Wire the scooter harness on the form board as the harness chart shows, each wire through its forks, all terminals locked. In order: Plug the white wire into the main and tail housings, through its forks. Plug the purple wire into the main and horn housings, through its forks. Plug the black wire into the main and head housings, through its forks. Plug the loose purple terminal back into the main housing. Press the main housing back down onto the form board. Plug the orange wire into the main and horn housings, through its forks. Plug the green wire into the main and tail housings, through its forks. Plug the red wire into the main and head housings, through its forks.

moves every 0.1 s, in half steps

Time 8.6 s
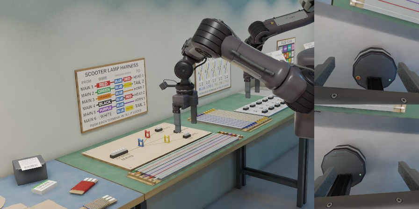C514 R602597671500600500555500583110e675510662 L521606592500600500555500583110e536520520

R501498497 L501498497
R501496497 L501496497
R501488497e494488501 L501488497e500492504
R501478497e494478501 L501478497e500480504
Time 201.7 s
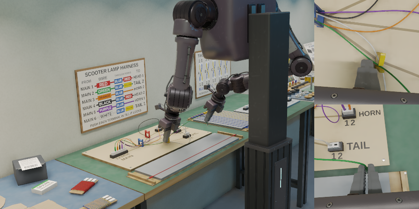C514 R556641728464587534568500574004e657567679 L502658704475594523568500573000e516578605

R493500504501500502500 L496506502
R485502510502500504500 L490504507
R478504513504500503500 L484502512
R478506513504500503500 L483500515
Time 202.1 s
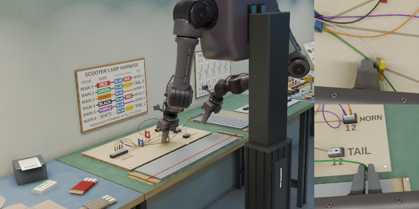C514 R552642730462586535568500574004e655568680 L499659706475594523568500573000e517579607

R486502507 L488498508
hold
hold
hold
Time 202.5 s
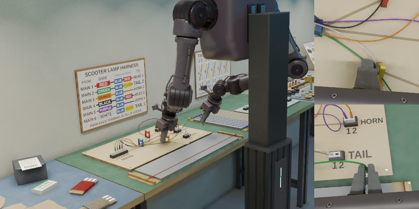C514 R551642731462585535568500573004e653569681 L498659707475594523568500573000e516578608

hold
hold
hold
L499500498
L499500498
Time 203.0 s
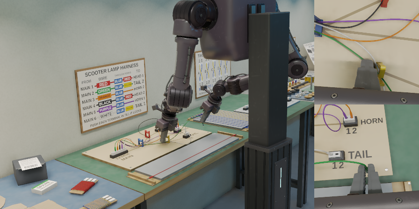C514 R551642731462585535568500574004e653569681 L498659707475594523568500573000e516578608

hold
hold
R485486496506500508500
R467474492514500515500 L501496497
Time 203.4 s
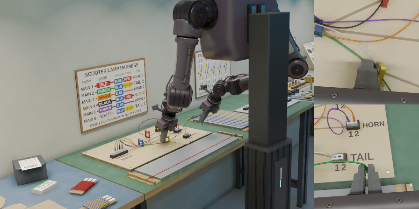C514 R549641731458582538568501574004e653569681 L498659707475594523568500573000e516578608

R451468486519500520500 L503482496
R437468482519502524500 L504464494
R434490479509502522500 L503448492
R439516481497500517500 L499440489498504501515
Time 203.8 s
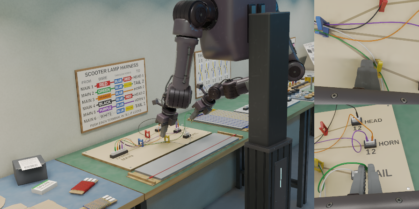C514 R535637727446571545568505573004e648572679 L499650706475594523569500573000e516578605

R460528486 L488444486496516504500
R481530494497500504500 L478452482493528508500
R496528496 L472462480491534509500
R501520497 L470470479491536509500
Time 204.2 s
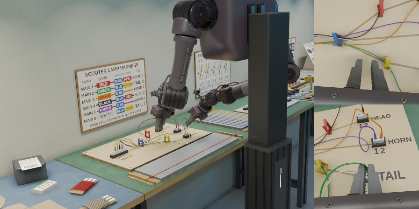C514 R531643726444570544568508573004e643574678 L494641702475594523580507559015e512577600

R502508499 L470476479491534509500
R502502499 L470480479491534509500
L468480480491536509500
L469480482489536510500
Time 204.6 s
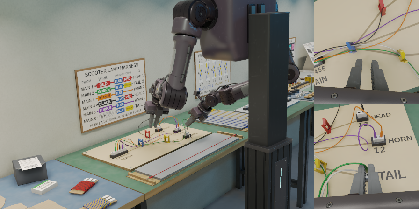C514 R531645726444570544568508573004e643574678 L486636698475594524593517531015e510576595

L469482482488534508500
L470482479490534507500
L470480479491534509500
L471480481491534509500e491496496
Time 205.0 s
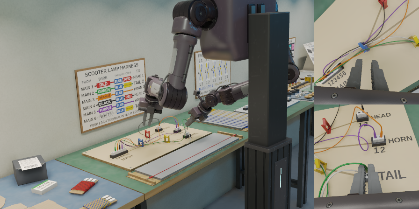C514 R531644726444570544568508573004e643574678 L479632694475594523597525504015e510576593

L474484484492528506500
L480488487494522505500
L492492493497512504500
L499496498
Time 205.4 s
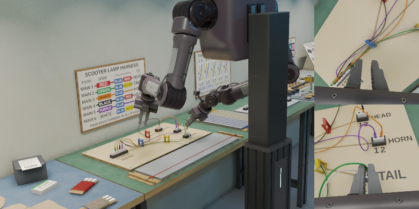C514 R531644726444570544568508573004e643574678 L475630692475594523595528490015e509575593

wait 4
L502498499
hold
L504498498
hold
hold
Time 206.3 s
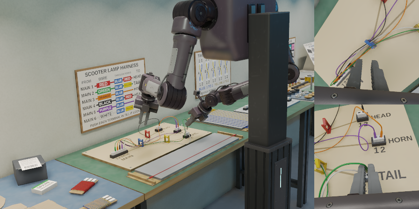C514 R531644726444570544568508573004e643574678 L476630692475594523596528490015e509575593

R502508499497500504500
R504514498496500504500
R504514498496498504500
R502512499
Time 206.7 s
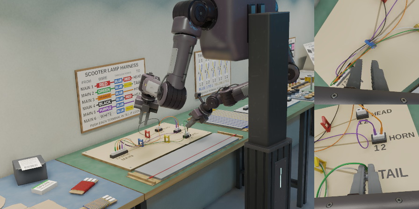C514 R532647726442570542567512573004e643574678 L476630692475594523596528490015e509575593

R500510500
R502508499
R501510497506500495500
R502514495512500488500
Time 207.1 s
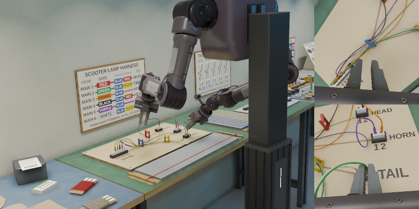C514 R531649726444570544567508573004e642575679 L476630692475594523596528490015e509575593

R502522495512500488500
R504528494508500489500
R504526494
R503518496500500496500
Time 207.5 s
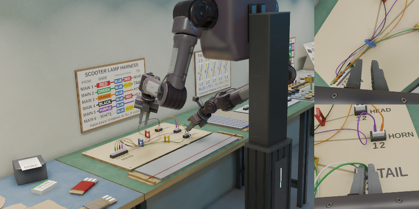C514 R531651726447569549568501573004e638576678 L476630691475594523595528490015e509575593

R504506498496500497500
R502498499495500498500
R500496500
hold
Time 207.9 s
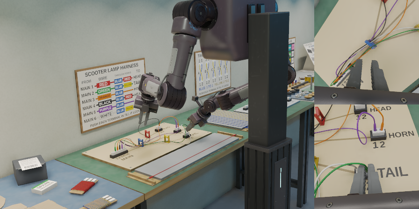C514 R531651726448571547568502573004e638576678 L476630692475594523596528490015e509575593

hold
R501498497503500501500
R501500497504500498510
R502500499502500499504
